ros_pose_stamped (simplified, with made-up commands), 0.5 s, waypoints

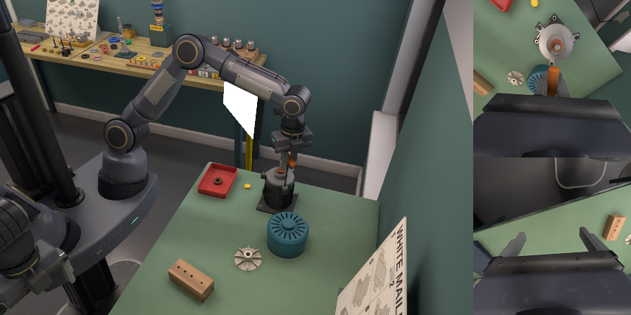R 318 -289 1081, 0 0 -100, 0 100 0, 110. L 531 388 1039, -1 0 -100, 65 76 0, 16. Camera 841 -414 1751, -41 66 -63, 85 52 0
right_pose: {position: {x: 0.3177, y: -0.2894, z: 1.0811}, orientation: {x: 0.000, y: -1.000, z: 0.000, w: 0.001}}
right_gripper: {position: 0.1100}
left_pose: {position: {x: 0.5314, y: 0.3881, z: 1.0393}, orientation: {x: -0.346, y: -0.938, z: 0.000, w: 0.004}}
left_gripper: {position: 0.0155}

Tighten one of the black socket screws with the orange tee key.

right_pose: {position: {x: 0.3178, y: -0.2892, z: 1.0812}, orientation: {x: 0.000, y: -1.000, z: 0.000, w: 0.001}}
left_pose: {position: {x: 0.5325, y: 0.3868, z: 1.0355}, orientation: {x: -0.814, y: -0.580, z: 0.002, w: 0.000}}
left_gripper: {position: 0.0000}
